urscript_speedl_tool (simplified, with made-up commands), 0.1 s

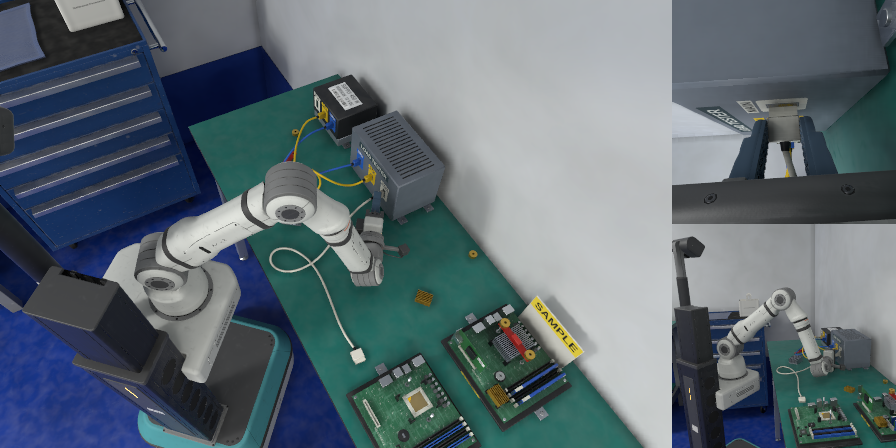R 132 1070 779, 15 -1 99, 2 100 1, 27. Base. Camera 1142, 2 84 55, 100 -2 0

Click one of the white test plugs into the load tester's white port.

speedl(in_tool([0.016, 0.002, 0.009, 0.00, 0.00, 0.00]), a=5)
rq_move(255)
set_base([0.000, 0.000, 0.00])
